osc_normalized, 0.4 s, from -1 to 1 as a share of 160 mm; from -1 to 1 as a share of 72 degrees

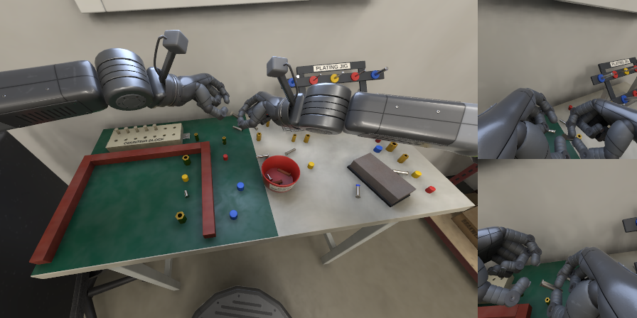R 540 63 104, 0 76 -65, 100 0 0, 0, tips 18 37 106, 19 54 108, 7 45 63, -10 42 56, -22 42 51. L 542 86 137, 8 -68 -73, -100 -5 -6, 11, tips 18 -28 106, 18 -65 108, 7 -44 74, -10 -40 66, -22 -39 59. Base. Camera 163 11 404, 64 9 -77, 12 -99 -2

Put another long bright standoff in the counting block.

[0.000, 0.000, 0.000, 0.000, 0.000, 0.000, 1.00, 0.000, 0.000, 0.000, 0.000, 0.000, 0.000, 0.000, 0.000, 0.000, 0.000, 0.000, 0.000, 0.000, 0.000, 0.000, -0.011, -0.072, -0.099, -0.069, -0.031, 0.032, 0.87, 0.000, -0.025, 0.000, 0.000, 0.023, 0.000, 0.000, 0.000, 0.000, 0.000, 0.000, 0.000, 0.000, 0.000, 0.000, 0.000, 0.000, 0.000]
